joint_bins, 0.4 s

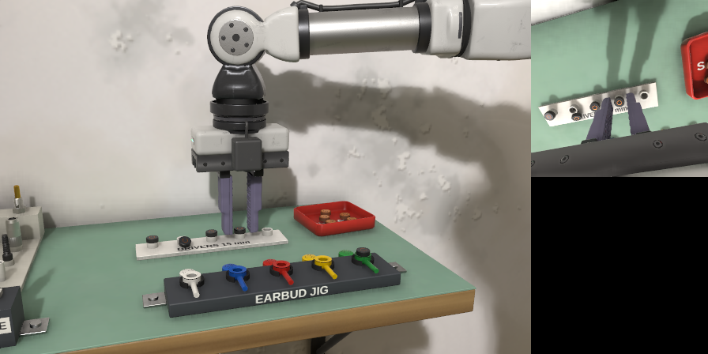R joints 43 101 -91 100 100 -86 71, 752 69 25, 1 1 -100, -25 -97 -1, 22. Torso joints 515. Camera 224 342 240, 83 -49 -25, -51 -86 0

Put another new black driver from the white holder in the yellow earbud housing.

128 128 128 128 128 128 128 23 128
